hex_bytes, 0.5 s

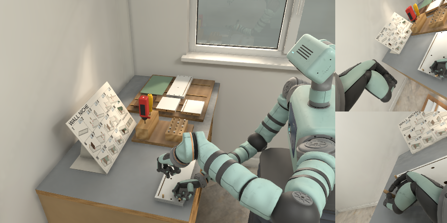R 31 881 755, -35 22 -91, -93 4 37, 0, tips 15 30 91, 16 46 91, 5 37 57. L -10 648 653, 0 100 0, 82 0 -57, 0, tips 18 -37 68, 14 -41 105, 5 -36 62. Base. Camera 912, -1 52 85, 100 2 0

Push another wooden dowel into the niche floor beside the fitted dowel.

80480C7C7800800800FF8800800800800800800800800800800800800800800800FFF800800800800800800800800800800800800
